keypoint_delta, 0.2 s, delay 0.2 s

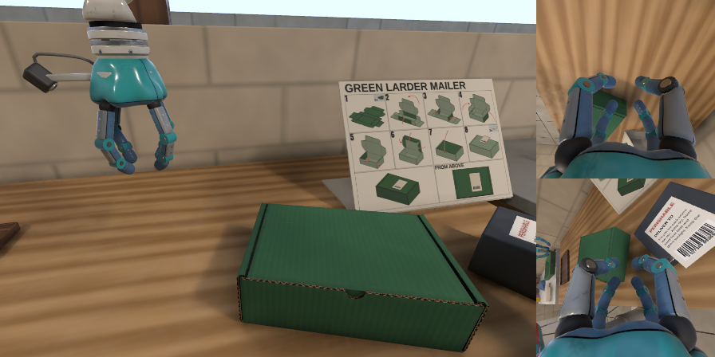R 379 159 217, -55 56 62, 24 81 -53, 27, tips 0 -20 123, 20 0 123, 0 20 123, -20 0 123. L -170 127 337, 0 100 0, -91 0 41, 39, tips 0 26 123, 27 0 123, 0 -26 123, -26 0 123. Base. Head 7 25. Camera 1075, 0 42 91, 100 0 0

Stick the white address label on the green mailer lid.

R614575487506422531445422522t500500500i500500500m500500500r500500500 L500501500496499502504499499t500500500i500500500m500500500r500500500 B500500500 E500501
